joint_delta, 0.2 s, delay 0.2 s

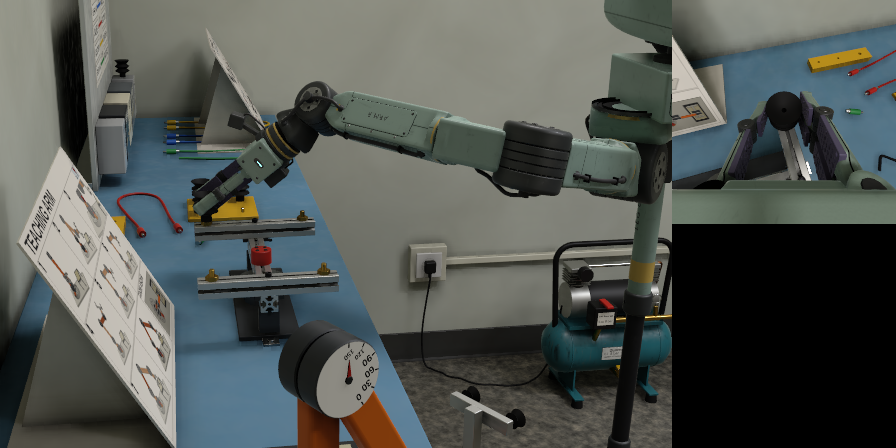R joints -48 104 86 99 111 54 -48, 917 -71 987, 74 -20 -64, -26 -97 0, 38. Torso joints 618. Base. Camera 956 1459 1452, -15 -94 -32, -99 16 1

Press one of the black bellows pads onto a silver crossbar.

R500503496497492502506489
